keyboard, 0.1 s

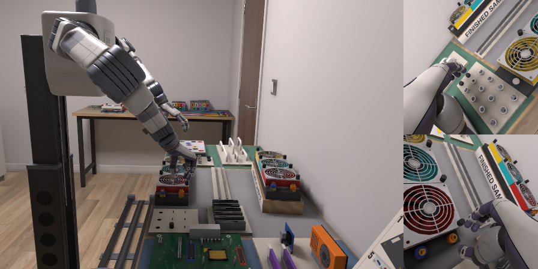R -59 389 1008, 1 100 0, 74 -1 67, 31, tips 15 24 125, 23 70 126, 6 70 125, -10 40 66, -22 40 59. L -142 326 1504, 0 100 0, -95 0 30, 96, tips 15 28 114, 21 -121 115, 4 -122 116, -13 -122 112, -28 -117 92. Base. Camera 1299, 1 22 97, 100 -3 0

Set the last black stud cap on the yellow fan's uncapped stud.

R> a2 r1 s23 x1
